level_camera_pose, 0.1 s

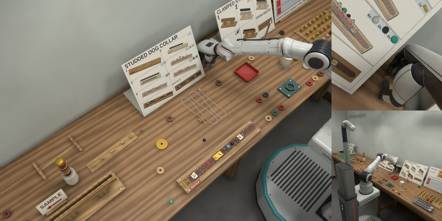R 219 1361 1191, 7 98 16, -65 -8 76, 9, tips 24 45 155, 25 89 157, 9 61 105, -14 57 94, -30 56 84. Base. Camera 1361, 0 85 53, 100 0 0
R555840548507598516435492576009t500500500i500500500m500500500r500500500l500500500 B500500500

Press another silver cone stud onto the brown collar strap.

R555840548507598516435492576008t500502500i500497500r500500499
